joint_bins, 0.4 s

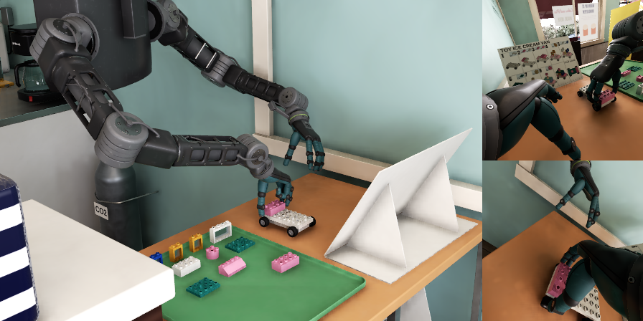R joints 52 26 -83 84 67 -41 -15, 495 19 46, -1 0 -100, 35 94 0, 80, tips 14 -1 124, 23 93 125, 7 94 125, -10 42 59. L joints 14 50 -32 98 83 -41 -12, 508 202 108, -8 -44 -90, -86 48 -16, 96, tips 15 12 123, 21 -106 124, 4 -106 125, -13 -107 122. Torso joints 470. Base. Camera 1085 -1497 776, -39 86 -34, 92 40 -3

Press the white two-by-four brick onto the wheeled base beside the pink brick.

128 128 128 128 128 128 128 204 128 129 128 128 128 128 128 125 129 128 127 132 128 128 128 128 128 128 128 255 128 128 128 128 128 128 128 128 128 128 128 128 128 128 128 128
